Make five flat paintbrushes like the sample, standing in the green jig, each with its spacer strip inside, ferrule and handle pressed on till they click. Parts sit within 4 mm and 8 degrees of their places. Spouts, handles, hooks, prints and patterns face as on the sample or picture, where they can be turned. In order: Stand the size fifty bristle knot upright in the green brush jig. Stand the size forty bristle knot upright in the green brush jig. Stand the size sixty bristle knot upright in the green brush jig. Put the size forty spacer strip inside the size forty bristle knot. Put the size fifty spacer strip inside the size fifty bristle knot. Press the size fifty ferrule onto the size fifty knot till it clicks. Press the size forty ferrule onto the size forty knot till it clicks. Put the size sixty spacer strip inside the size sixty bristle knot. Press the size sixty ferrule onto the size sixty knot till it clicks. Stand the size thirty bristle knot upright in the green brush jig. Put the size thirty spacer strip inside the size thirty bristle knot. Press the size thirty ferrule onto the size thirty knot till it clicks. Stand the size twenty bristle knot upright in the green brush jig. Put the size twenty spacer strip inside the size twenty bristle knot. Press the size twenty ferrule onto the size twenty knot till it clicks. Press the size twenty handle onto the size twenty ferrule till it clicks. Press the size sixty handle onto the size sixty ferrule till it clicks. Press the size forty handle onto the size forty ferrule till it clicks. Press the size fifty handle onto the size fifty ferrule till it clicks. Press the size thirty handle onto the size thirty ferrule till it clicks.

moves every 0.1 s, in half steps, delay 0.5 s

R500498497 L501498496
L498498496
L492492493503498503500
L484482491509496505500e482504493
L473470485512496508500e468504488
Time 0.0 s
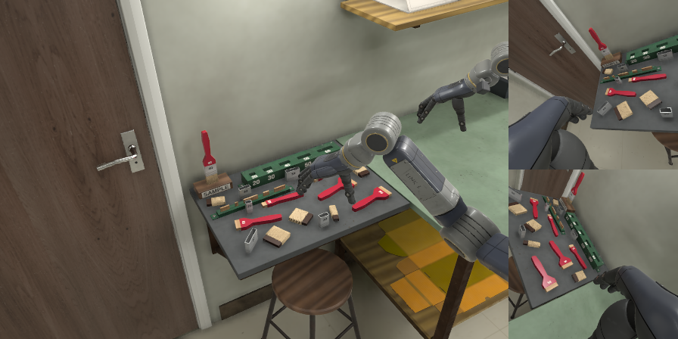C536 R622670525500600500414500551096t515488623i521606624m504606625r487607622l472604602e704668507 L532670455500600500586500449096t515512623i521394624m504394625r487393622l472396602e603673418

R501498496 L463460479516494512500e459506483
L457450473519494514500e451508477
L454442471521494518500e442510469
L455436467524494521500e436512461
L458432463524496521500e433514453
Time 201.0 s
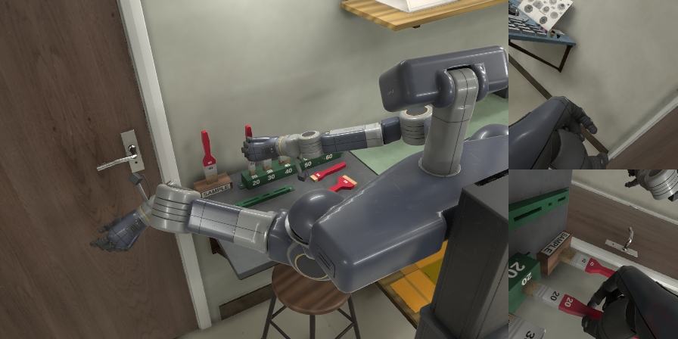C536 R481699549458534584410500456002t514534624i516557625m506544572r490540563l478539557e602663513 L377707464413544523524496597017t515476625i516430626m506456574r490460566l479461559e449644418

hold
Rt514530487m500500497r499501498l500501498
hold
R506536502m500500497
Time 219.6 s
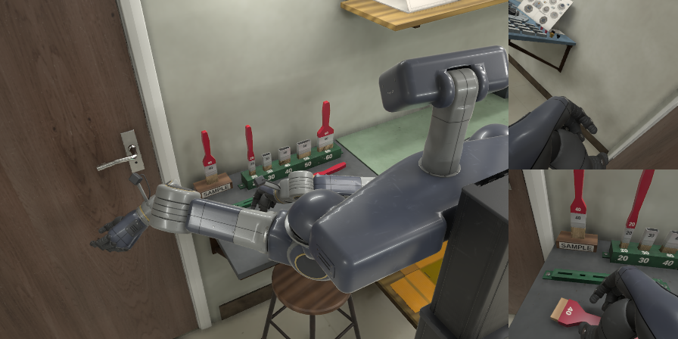C536 R483726500451587490480500598018t515524624i515570625m506544574r490541566l479539559e590702489 L377707464413544523524496597017t515476625i516430626m506456574r490460566l479461559e449645418

R501508498t500505500i500495500
Rt500505500i501495500
R503502500i501495500
Rt499505500i500495500
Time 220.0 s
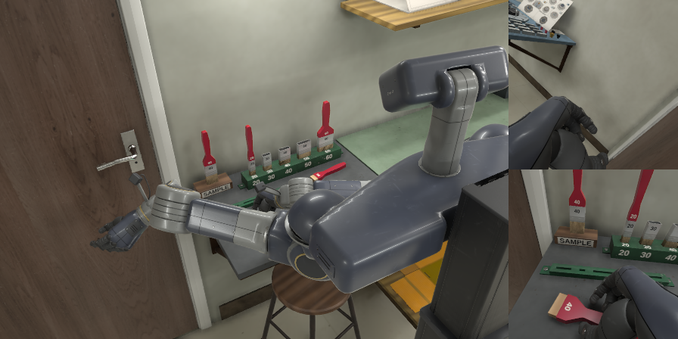C536 R483731501451587491481499598017t515525624i515570625m506544574r490541566l479539559e591703488 L377707464413544523524496597017t515476625i516430626m506456574r490460566l479461559e449645418

Rt499505500i500495500
Rt499506500i500494500
Rt499504498i500496498
R503500500t499509497i501492497m500500498r500500498l500500498
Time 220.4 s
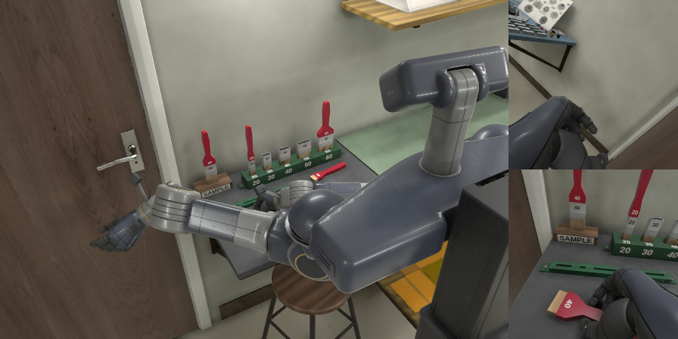C536 R483733500451587491481499598008t516530625i516564626m506544574r490541566l479539559e591704487 L377707464413544523524496597017t515476625i516430626m506456574r490460566l479461559e449645418

R503492500t500512496i502490496m500500497r500500497
R503480500t500511497i502491497m500500497r500500497l501500497
R502460501503496500500t500508498i501493498m500500497r500500497
R503444503505490497500t500505499i500496499m500500497r500500497l500500498
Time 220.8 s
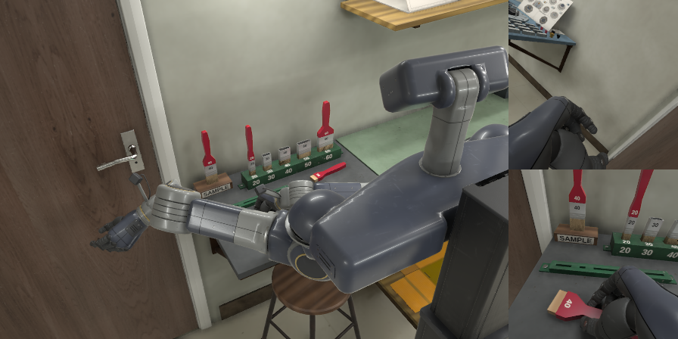C536 R483732500451586491481499598005t516532626i515560626m506544574r490541566l479539559e591704487 L377707464413544523524496597017t515476625i516430626m506456574r490460566l479461559e449645419

R505436507511484494500m500500497l500501498e494468529
R505434510515478492500r500501499e495462533
R506436511518474489500e497460531
R506436511520472489500e498460530
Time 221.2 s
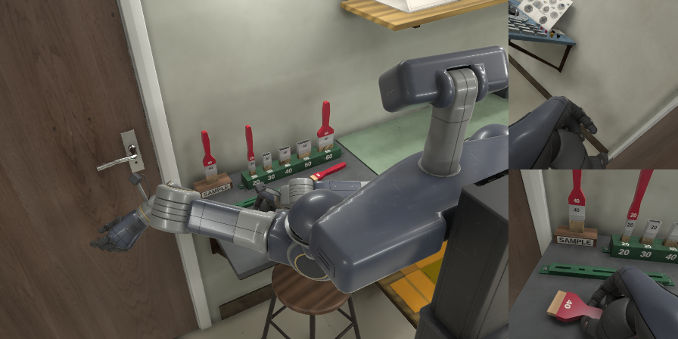C536 R483730501451587491481499598004t515533625i516559625m506544571r490541562l479539557e591704488 L377707464413544523524496597017t515476625i516430626m506456574r490460566l479461559e449645419

R507436514520472489500e501458530
R508436515520472489500e501458530
R510438519522472490500e505458528
R510440519522472490500e505456525
